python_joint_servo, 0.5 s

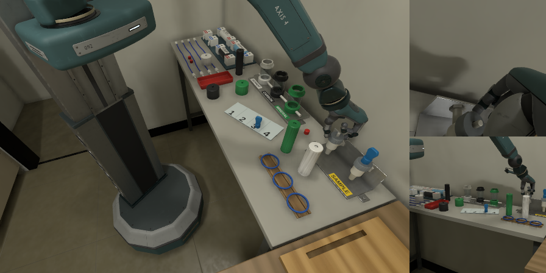R joints -27 79 60 4 0, 689 338 102, 0 0 -100, 89 45 0, 22, tips 15 20 124, 15 70 125, 7 45 69. Torso joints 865. Base. Camera 680 -213 576, -47 49 -73, 77 64 -7
arm.servo_j([-0.472, 1.385, 1.043, 0.070, 0.003])
arm.gripper.move(0.022)
arm.move_thumb(0.015, 0.020, 0.124)
arm.move_index(0.015, 0.070, 0.125)
arm.move_middle(0.007, 0.045, 0.069)
torso.move(0.865)
base.move(0.000, 0.000, 0.000)

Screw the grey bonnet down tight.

arm.servo_j([-0.471, 1.384, 1.044, 0.072, 0.003])
arm.gripper.move(0.013)
arm.move_thumb(-0.006, 0.027, 0.124)
arm.move_index(0.035, 0.064, 0.125)
arm.move_middle(0.007, 0.045, 0.068)
